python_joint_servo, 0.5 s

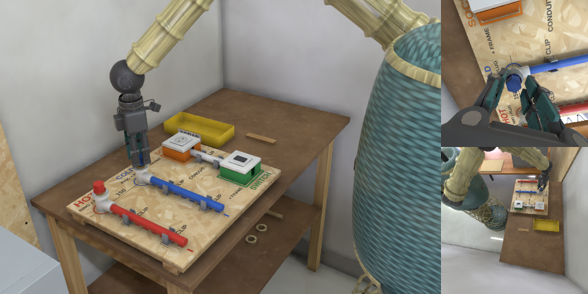R joints 131 -9 24 88 -17 -44 157, 776 82 125, 0 0 -100, -85 52 0, 37. Torso joints 616. Base. Camera 11 809 739, 48 -72 -50, -84 -54 -3
arm.servo_j([2.288, -0.164, 0.425, 1.543, -0.305, -0.776, 2.747])
arm.gripper.move(0.037)
torso.move(0.616)
base.move(0.000, 0.000, 0.000)

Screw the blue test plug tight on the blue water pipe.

arm.servo_j([2.223, -0.041, 0.571, 1.543, -0.577, -0.844, 2.141])
